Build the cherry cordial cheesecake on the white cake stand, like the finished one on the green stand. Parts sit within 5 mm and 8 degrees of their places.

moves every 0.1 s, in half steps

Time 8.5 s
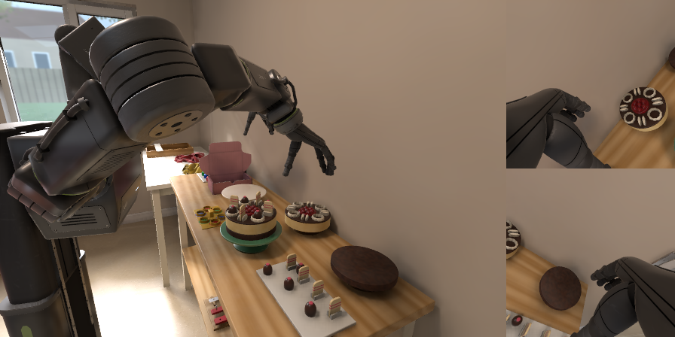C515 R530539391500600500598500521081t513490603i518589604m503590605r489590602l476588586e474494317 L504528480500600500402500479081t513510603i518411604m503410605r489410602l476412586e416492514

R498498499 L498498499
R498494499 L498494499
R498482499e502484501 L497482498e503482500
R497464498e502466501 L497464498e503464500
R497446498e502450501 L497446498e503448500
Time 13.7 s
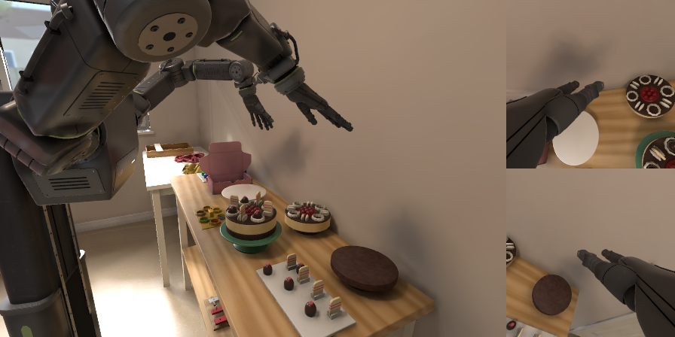C515 R530519391500600500598500521041t558574573i529622579m505632582r481622582l459603571e474474317 L502524483492591458446461425041t558426573i528377579m505368582r481376578l459397570e421474513

L493528507482462512500
L493528507481462513500e507506500
L491528506481460513500
L491528506481460513500
L491530506482460512500
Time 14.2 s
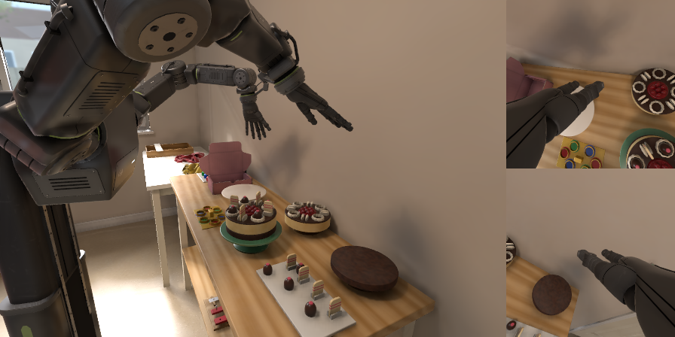C515 R530519391500600500598500521041t558574573i529622579m505632582r481622581l459603570e474474317 L501530484498583444474446420041t558426573i528377579m505368582r481376578l459397570e422476514

L493530507482460512500
L491530506479460512500
L491528506481462513500
L491526506482464512500
L492524504485468511500
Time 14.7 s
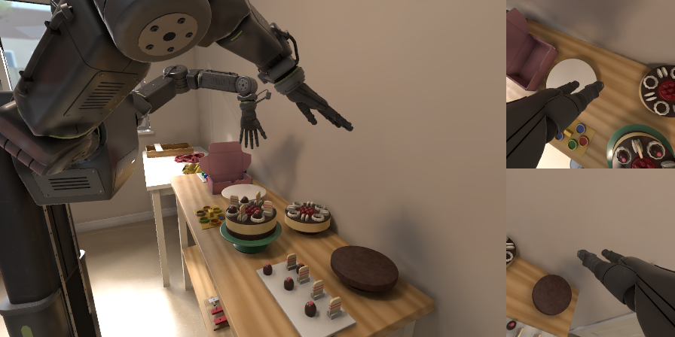C515 R530519391500600500598500521041t558574573i529622579m505632582r481622581l459603570e474474317 L500536486509574434502433425041t558426573i528377579m505368582r481376578l459397570e422480516

L492518504487474508500
L494512501491482506500
hold
L498502499499496502500
L498500499500498500500
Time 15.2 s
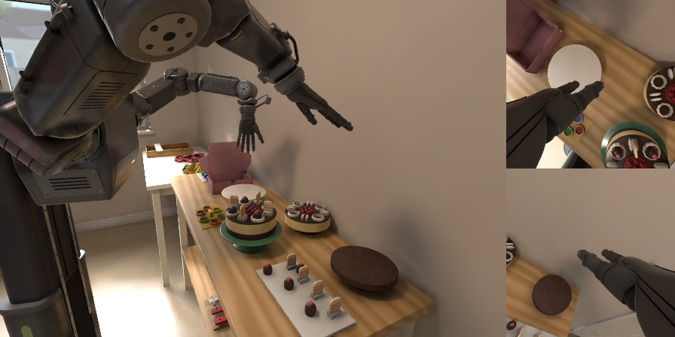C515 R530519391500600500598500521041t558574573i529622579m505632582r481622581l459603570e474474317 L499539486514571431514429431041t558426573i528377579m505368582r481376578l459397570e422482517

hold
L497498498
hold
B504499501
B513496502
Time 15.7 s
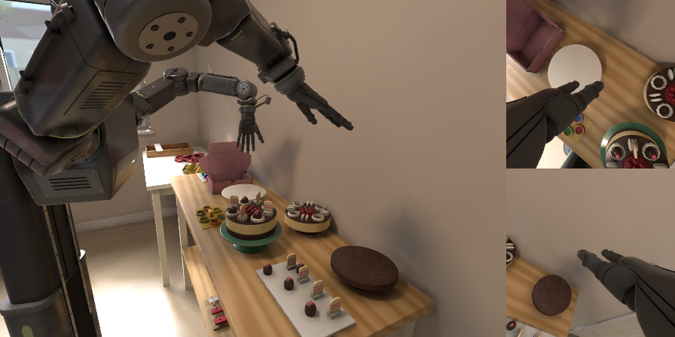C515 R531519392500600500598500521041t558574573i529622579m505632582r481623581l459603570e475474317 L499539486515571431515429431041t558426573i528377579m505368582r481376578l459397570e422482517

B525492505
B535489507
B542487508
B546485508
B546485508
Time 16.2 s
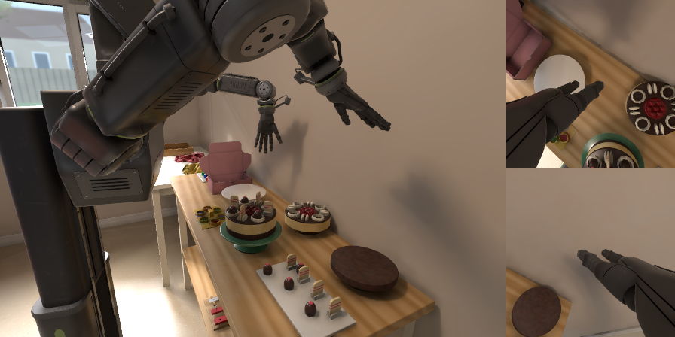C515 R555519393499600500597500524041t558574573i529622579m505632582r481623580l459603570e497474318 L521540487516571431517429431041t558426573i528377579m505368582r481376578l459397570e440482516

B543487508
B536489507
B526492505
B514496503
hold
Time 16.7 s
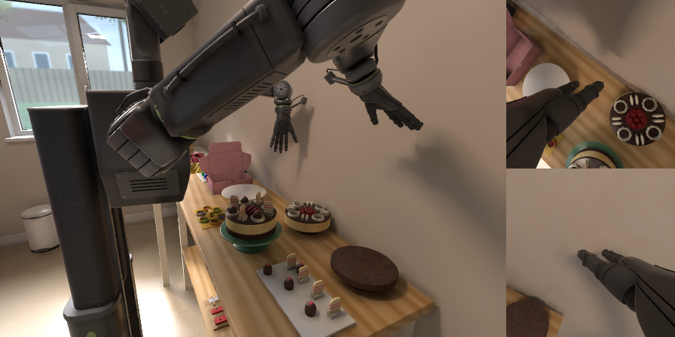C515 R570519395499600500597500525041t558574573i529622579m505632582r481623580l459603570e516474318 L534539488518571432518429432041t558426573i528377579m505368582r481376578l459397570e454482516

hold
hold
hold
hold
hold
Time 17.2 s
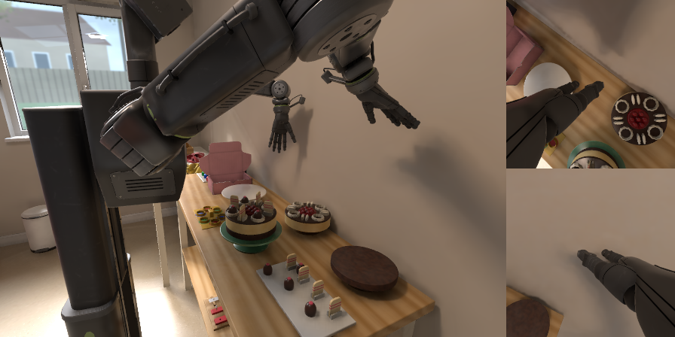C515 R569519395500600500597500525041t558574573i529622579m505632582r481623580l459603570e516474319 L533539489518571432518429432041t558426573i528377579m505368582r481376578l459397570e454482516

hold
hold
hold
hold
hold
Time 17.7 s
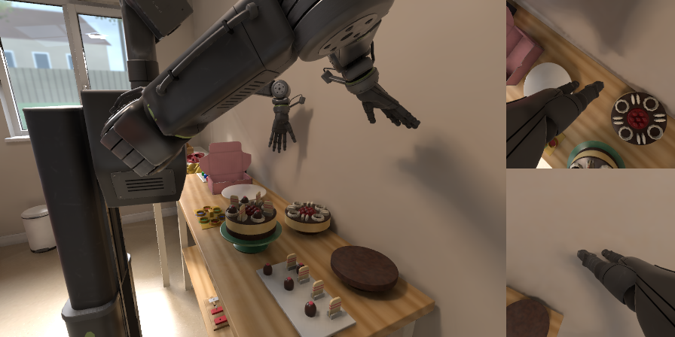C515 R568519395500600500597500525041t558574573i529622579m505632582r481623580l459603570e516474318 L532539489518571432518429432041t558426573i528377579m505368582r481376578l459397570e454482516

hold
R502510497502506504500i500497504m500496505r500497503l501498503 L505506486i500504504m500505506r501504505l501502503
R502520494504514508500i499492509m500491510r501492508l502494507 L510514473500498500500i499508509m500510511r501509510l502506507
R506538492506522512500i499492509m500490511r501492508l502494507 L519524450i499509509m500512512r501509509l502506507
R511552488508530516500i499492507m500489510r500495505l501494506 L528534434500496500500i499511510m500513511r501510509l501507506
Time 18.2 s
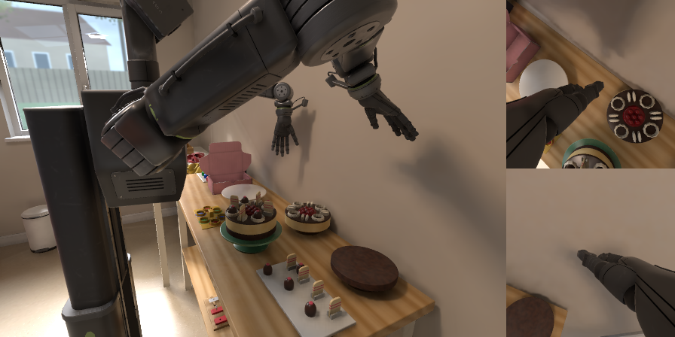C515 R569522395496600502598504519034t558574573i528616587m505624591r482614590l460598576e517475319 L535541485518571432518429432033t558426573i528385587m505378592r482384587l460402576e457482515

R517564487509538521500i499491507m500486510r500495503l502493506 L537544418500494500500i498514510m500517511r502514510l502508506
R518572486511542525500i498487508m500484510r500495503l502492505 L542550410500494500500i498517510r502518511l502510507
R518578486513546527500i498484509m500491505r501494503l503490506e523528519 L543552405500494500500i499508505m500510505r501509505l502509505e577516462
R516580484513548527500i499491505m500490505r501494502l501495503 L544554404500494500500i499507503m500507503r501508504l502507504
R518580486513550527500i499494503r501493502l502493503 L543554403500494497500i500499500m500501501r500501500l501503501
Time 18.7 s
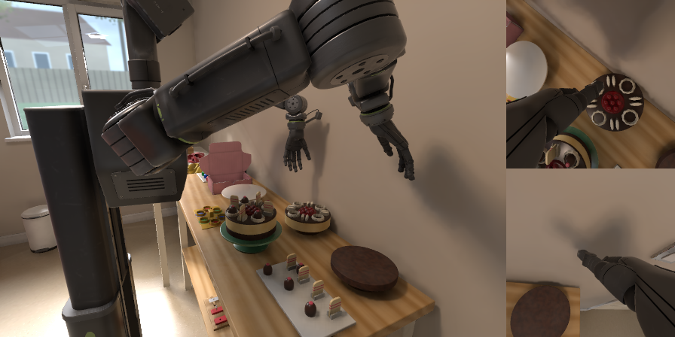C515 R573539393479596516596523486014t558574573i526597599m505604604r483602599l464586585e522481322 L545553464521571433522430432013t558426573i525403599m505398605r484403600l464416586e472483507

R516582484515548528500i499500500m500499500r500500499l500500499 L544554401500492497500i500501500m500503501r500502501
R518584486515548528500i499498501m500498501r500499500l500499500 L544554401t499500500i500503501m500505502r500503501l501502501
R516584484515548528500i500496501m500495502r501495502l501496502 L545556402500494500500i499505502m500506502r501505502l501503502e580526427
R516584484512548528500t499501499i500495502m500493503r501493503 L545556402500494500500t500501500i500502501m500499500r500501501e576530422
R516582484512548528500i500495502m500495502l501496502 L545554402500492500500t501500500e571534418
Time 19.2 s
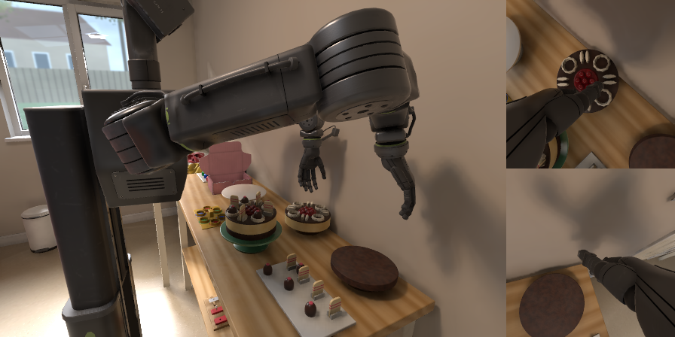C515 R577557390468588535578545457007t557575573i525592601m505597607r484596601l465580587e526491324 L555565444524571434525430433011t557426573i525406600m505400606r484406601l465419587e488488494

R515582486513550527500t500499500i500502499m500503499l499500500 L545554402500492497500e566540415
R515582486513550527500l499501499 L544554404500492497500e562548414
R512582487513548527500 L544554404e557566418
R512578487511546525500t501500500 L542552407500494500500
R511572488511542523500 L540550413500494500500
